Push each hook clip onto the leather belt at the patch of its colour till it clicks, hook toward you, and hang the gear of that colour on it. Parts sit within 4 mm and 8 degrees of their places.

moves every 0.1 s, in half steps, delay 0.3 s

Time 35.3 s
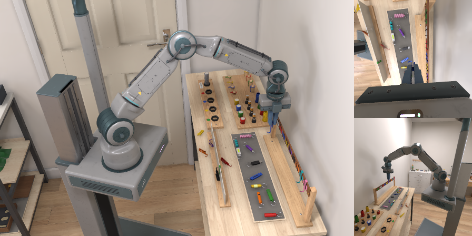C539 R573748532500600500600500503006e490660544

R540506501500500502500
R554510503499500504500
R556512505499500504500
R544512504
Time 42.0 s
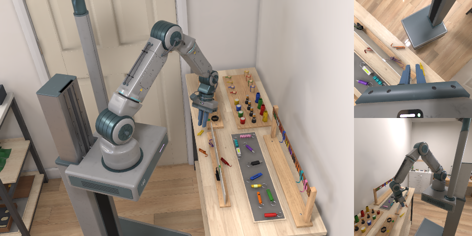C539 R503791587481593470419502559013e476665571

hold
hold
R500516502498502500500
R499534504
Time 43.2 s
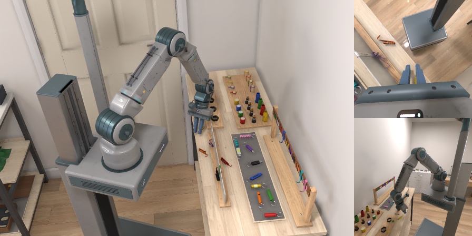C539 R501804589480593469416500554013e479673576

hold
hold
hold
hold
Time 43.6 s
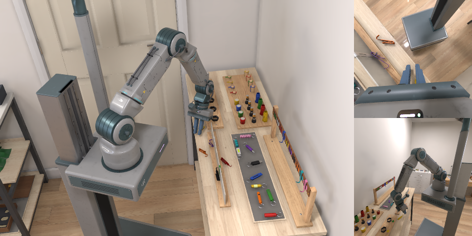C539 R501804589480593469416500554000e479673576

hold
R503476506500502500513
R506454515500502500515
R508448529500504500500
R507462537500506500500
R506478529
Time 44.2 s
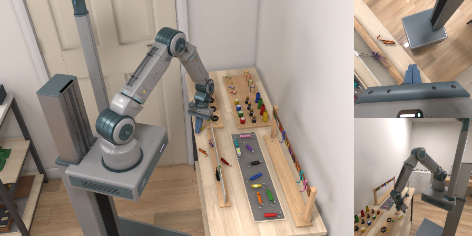C539 R501799590480593469416500555015e478670575

hold
hold
hold
R499520496
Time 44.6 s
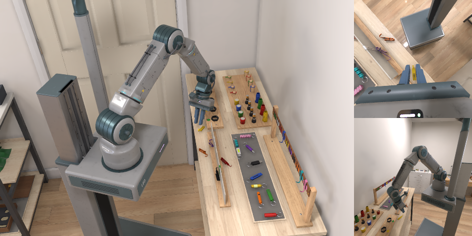C539 R503794596479593469418500557015e477669575

R499536494
R499538494
R499530496
R497526496
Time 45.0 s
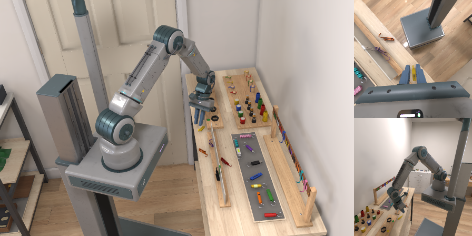C539 R502797595479593469418500557015e478671576

R497524496
R498514498
hold
hold
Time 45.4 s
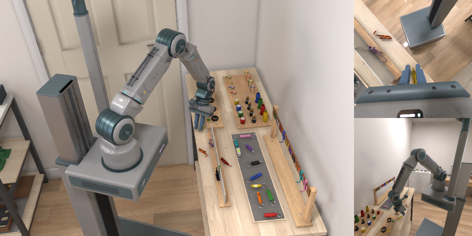C539 R502803594479593469418500557015e479675577

R500500500500500500485
hold
hold
hold
hold
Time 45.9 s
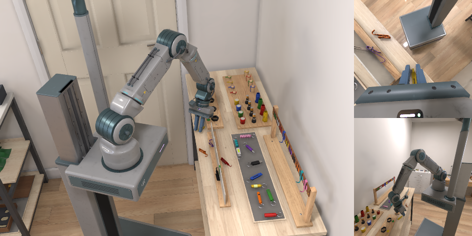C539 R502804594479593469418500557003e480675577

hold
R502472500
R508444497501502496500
R525420481502506484500
R539414461504510472500
R551408448507514465500
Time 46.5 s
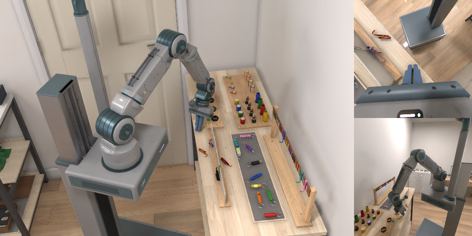C539 R502800594479593469418500557003e478671576

R556408441507518461500e435418455
R563414433510520455500e433426457
R570424426512520451500e437438460
R579442419515522445500
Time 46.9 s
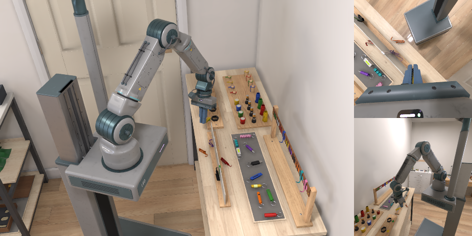C539 R511783586496596474424514564003e467654567

R586458414520524442500
R586476410524524441500
R586488408526524441500
R586494410530522441500
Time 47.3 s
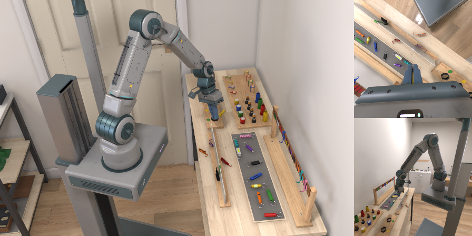C539 R526768570528594481444532576003e456644560

R590492413532520442500e522568581
R590490409534518442500e559576560
R589490403536516442500e590582536
R587490404538514442500
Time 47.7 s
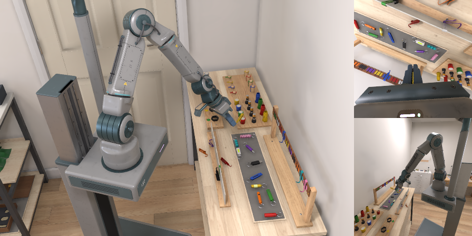C539 R541765554558581490468534589003e453649569

R582488408539512445500
R573490417535508450500
R559492431529504459500e597572464
R533496460517502476500
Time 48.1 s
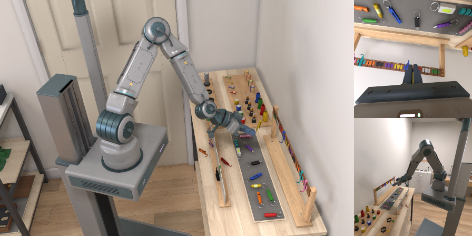C539 R561762532587549499492516598003e475668575

R512498485
hold
R498502500500500500500
hold
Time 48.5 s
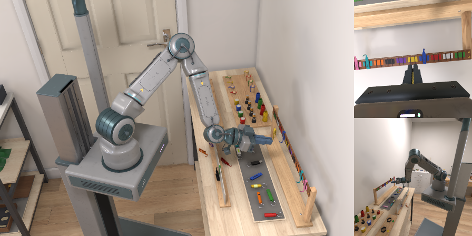C539 R571761521596527503497500600003e488677570

hold
R528504502500500514500
R556508503498500528500
R564510500498500532500
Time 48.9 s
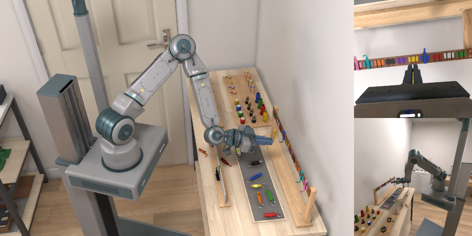C539 R571761521597526503497500600003e488678570

R550514500497500526500
R530518500498500514500e509504489
R514522502
R504528501501500492500
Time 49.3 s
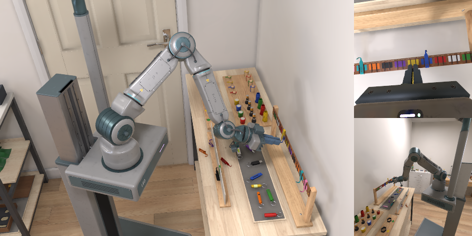C539 R581763521591542503497500600003e489672564

R504530499500500486500
R504520499500500488500
hold
hold
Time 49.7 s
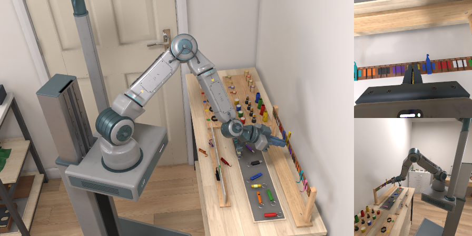C539 R584768521590542503497500600003e492679566

R500500500
R500502500500500498500
R502512500502500486500
R504524499501500474500
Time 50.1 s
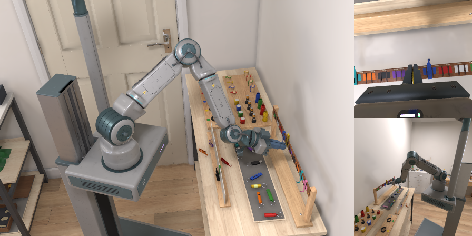C539 R584770521592539503497501600003e493681566

R502528498501500478500
R502522498
hold
R500504498500500500510
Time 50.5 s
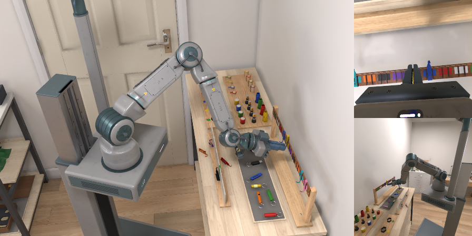C539 R584771521595530503497500600003e495687568

hold
hold
hold
R500494500e497500506
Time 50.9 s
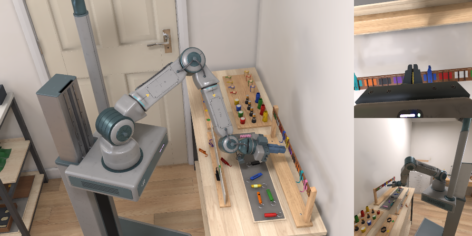C539 R585774521596526503497500600013e497692569

R498470500e487478504
R494442501e478454499
R494414499e467426494
R500406500e463420489
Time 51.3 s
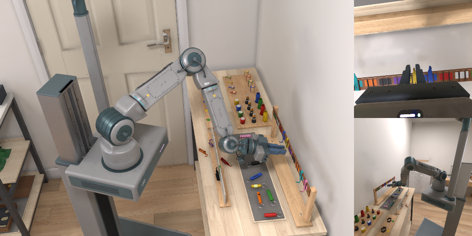C539 R585774521596526503496501600013e496691569

R514436500
R526474501500500500487
R526500501
R518508500
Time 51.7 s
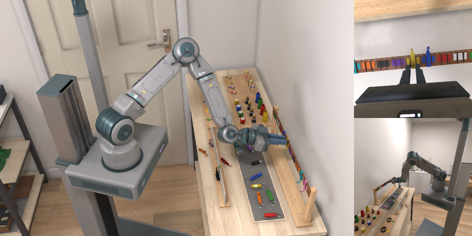C539 R584757521596526503497500600013e490677567

hold
hold
hold
hold
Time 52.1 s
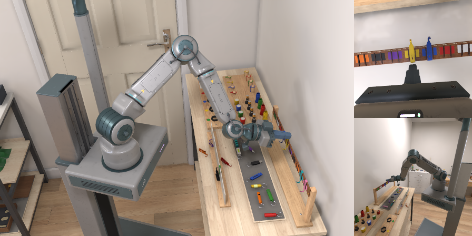C539 R589757521596526503497500600000e491678567

R500508500
R500516500
R500520500
R498524502
R498530502
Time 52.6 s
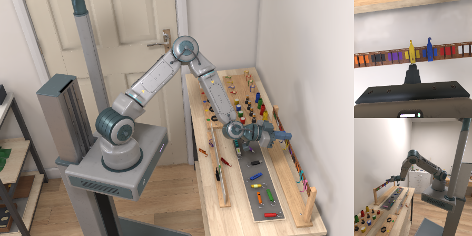C539 R589757521596526503497500600000e492678567

R498538502
hold
hold
R498506502e490488501
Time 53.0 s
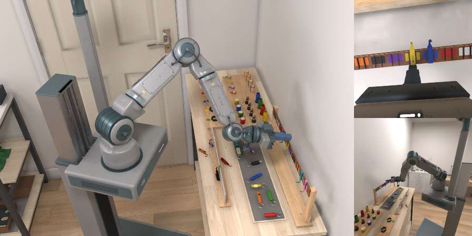C539 R589758521597523503497500600000e493681567

R490478503500500512510e474458499
R458458515504504515507e445426503
R422448526506510517500e418404510
R398472543509518523506e396406521
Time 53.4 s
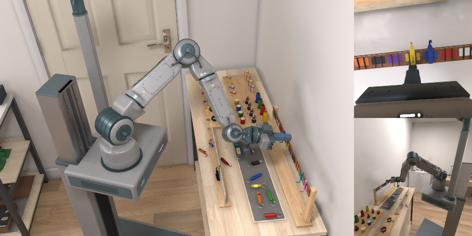C539 R589758521597523503497500600000e493681567

R397494549511522524500e397420519
R431504536508514517500e437440492
R472502515e483456461
R500502498500502502500e509464445
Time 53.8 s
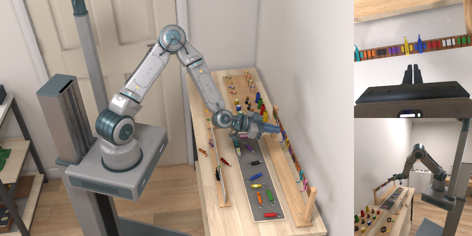C539 R573750528593536496506495600010e472661570

R502500498e514470441
Re514472441
Re514476441
R500500500500500500505e513478443
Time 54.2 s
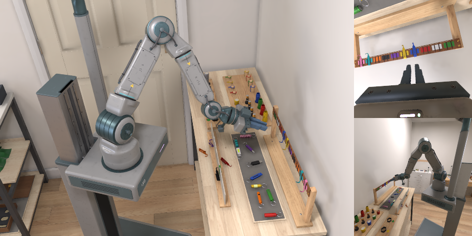C539 R567751531591541493511493599010e471653561

R467502518503508506500e481474471
R422506540508518517500e438466508
R390516558509526523500
R383530560509530523500
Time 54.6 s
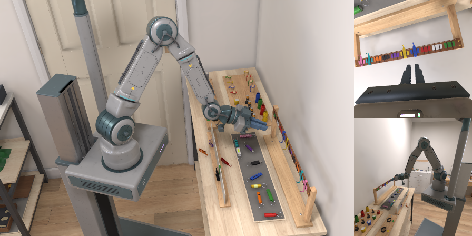C539 R567751531591541493511494599010e473649552

R390550554507530523500
R396564553505530521500
R403574550504528517500
R407584547504528515500
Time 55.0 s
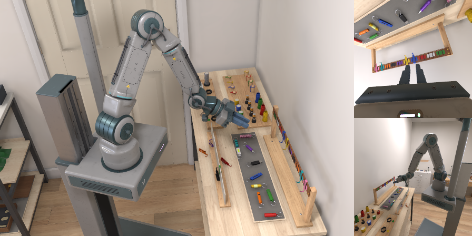C539 R545755542581555480531490595015e456644561

R412590543502528514500
R414590543500528512500
R412590543500526512500
R412588541501526510500e508554547
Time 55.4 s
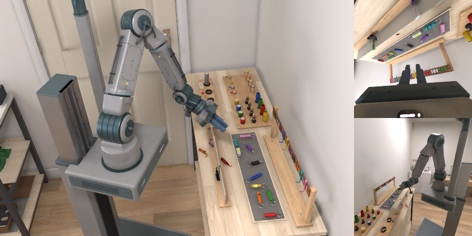C539 R525771553568565466550492586015e448654577

R421580536499526510500e515550538
R434568530499522508500
R457544521499514506500
R481518508
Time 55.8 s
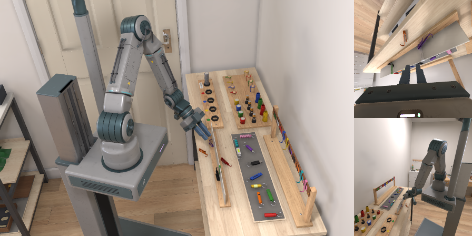C539 R507789562556569455565496575015e448665589

hold
hold
hold
hold
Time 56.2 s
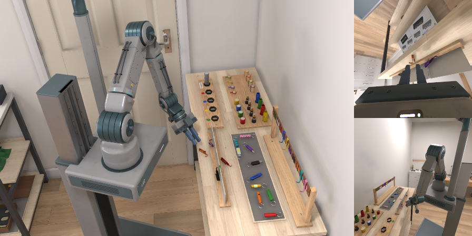C539 R500797565550571450572499570015e449670591

hold
R502498500
hold
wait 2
R507516495
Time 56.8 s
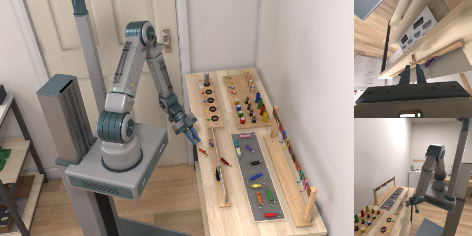C539 R500797565550571450572499570015e449669591

R511530491
R511534489
R509528493
R507524493
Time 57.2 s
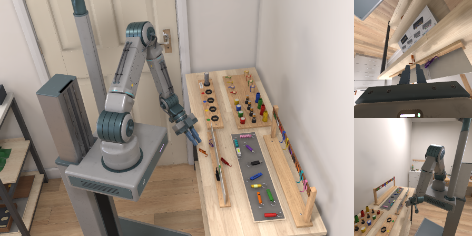C539 R501800564550571450572499570015e450672593

R507520493
R504512497
R500504498
hold
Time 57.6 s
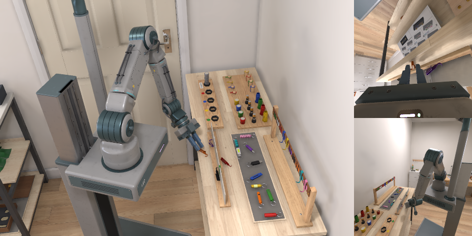C539 R503805563550571450572499570015e452678596

hold
R500500500500502500492
hold
R500500500500500500500
R500500500500500500497
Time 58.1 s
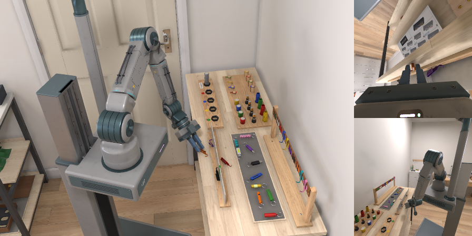C539 R503806563550571450572499570015e452678596

hold
hold
R498472504502500500507
R496442503e488442468
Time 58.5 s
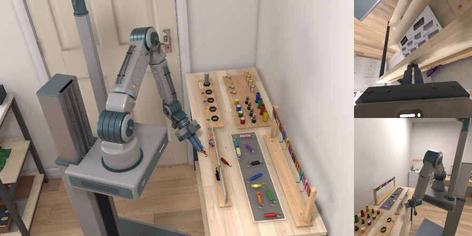C539 R503806563549571449572499569006e452678596

R507416489510504499500e491414444
R526406471516510498500e500404423
R540396459519516494500e504398406
R542392453519520490500e499404399
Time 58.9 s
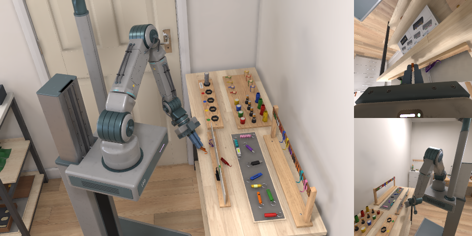C539 R503798563549572450572498569006e451668589

R542392453522518489500e487410394
R544394453524516487500e480418389
R551400450528510487500e475426382
R557408445536504488500e474434376
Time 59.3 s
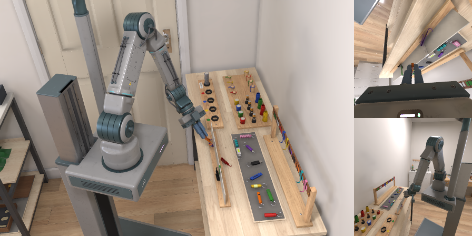C539 R510777555547576456579485559006e450647569

R567426436545496494500e478448374
R569444436548490500500e490464388
R549470452536488503500
R527486475520492503500
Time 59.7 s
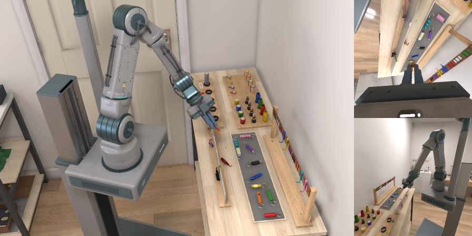C539 R521757544551581471580466549006e445633543

R513496492510496503500
R513498492510498503500
R514500488510496501500
R512500487510496501500
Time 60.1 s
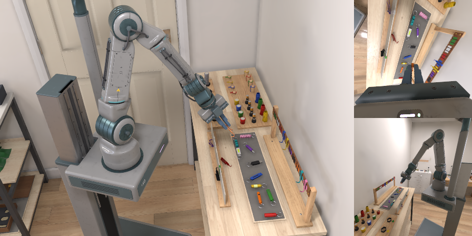C539 R530751536551586493578457545006e446631531

R511500489508496503500
R512498485508496503500
R512500485510496503500
R512498487510496503500
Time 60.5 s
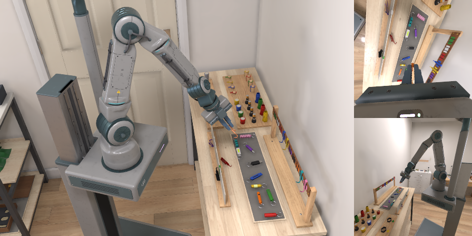C539 R532751534550587500578455544006e449631524

R514498488510498503500
R512500487508496503500
R512500487510496503500
R514500484511496505500
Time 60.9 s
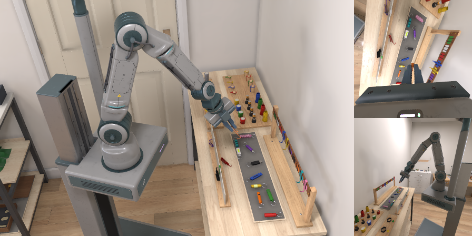C539 R535751531547588507578454543006e452631513

R521500476515496508500e521522414
R524500473517496510500e522530404
R525500475517496512500
R524498473517494512500
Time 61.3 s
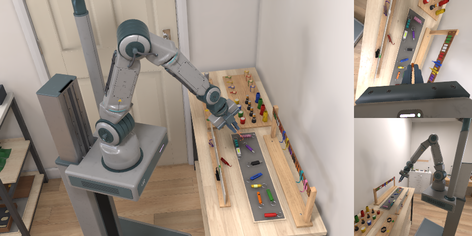C539 R537751528544588515578454542006e456634499

R524500473517494510500
R533500462522496517500
R552500442530500530500
R571498420539506541500
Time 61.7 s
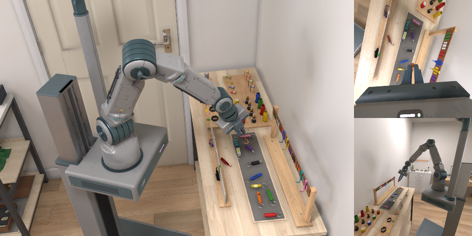C539 R542751523536589528581455539006e460642479

R578498411539514545500e564642395
R578496413534520547500e565654416
R578496413532524546500e570658442
R575496415531524542500e568650470
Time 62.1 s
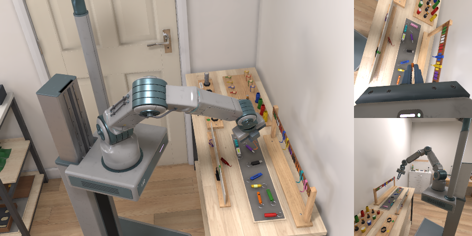C539 R554750510517586548590467528006e470666455

R566496426528522536500e567630496
R547498448521516525500e553592511
R523500475e531546510
hold
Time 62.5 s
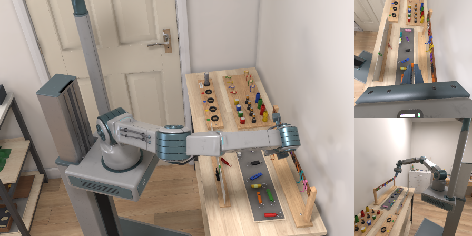C539 R569749492500575566599492508006e484697447

R500498502498500500500
hold
hold
R520500505500500502500
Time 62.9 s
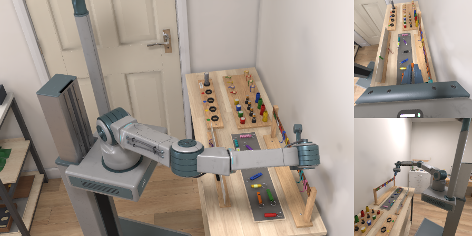C539 R574749487498570571600500503006e488703449

R540504505502498502500e548538538
R554508507501498504500e565548559
R554512505501500504500e568544571
R544510506501500504500e561534578
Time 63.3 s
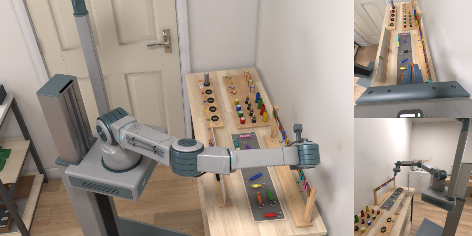C539 R576749487497571571600501503006e492706452

R531514506
R520518503
R508522501
R502522500
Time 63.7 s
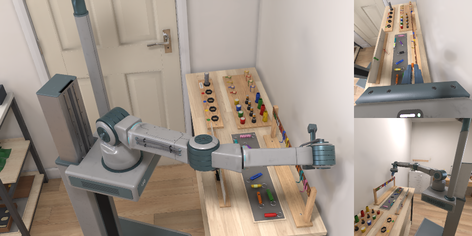C539 R586752489494569572600504504006e505713467

R500520500500500498500
R500518500501500496500
R498518498
R498512498501500496500
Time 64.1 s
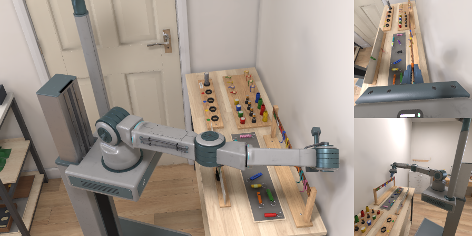C539 R588756489494569572600504504006e506716470

hold
hold
R500498500
R500500500500500500510
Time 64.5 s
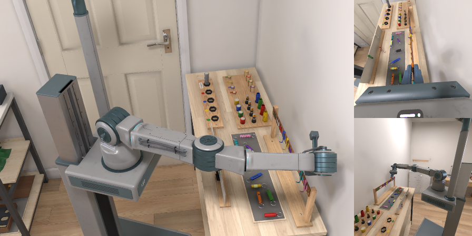C539 R588759489496569572600501504006e504717466

R500500500500500500508
hold
hold
R500498500498500500500
